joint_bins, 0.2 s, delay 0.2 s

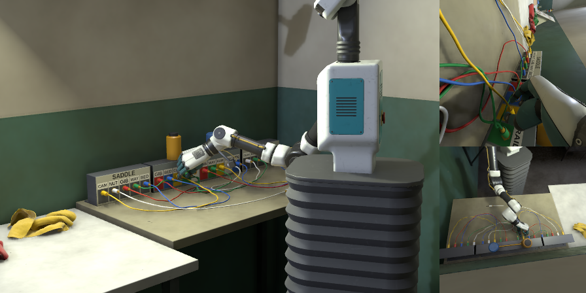R joints 27 20 82 39 -56 -81, 637 -354 872, 59 -34 -73, 50 86 0, 12, tips 15 28 124, 15 66 125, 7 43 74, -10 40 66, -22 39 59. Torso joints 360. Base. Camera -166 1759 1442, 29 -94 -20, -96 -30 -1

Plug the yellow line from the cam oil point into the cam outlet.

124 128 134 126 127 131 11 129 136 126 129 122 126 128 128 128 128 128 127 128 128 128 128 128 128 128
